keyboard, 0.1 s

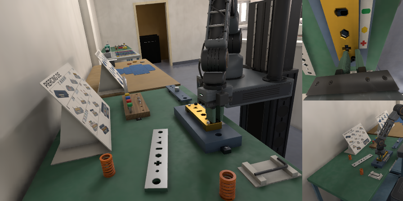R 180 296 588, 0 100 0, 95 0 32, 17. Base. Camera 371, -4 34 94, 99 11 0

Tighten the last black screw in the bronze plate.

> x17
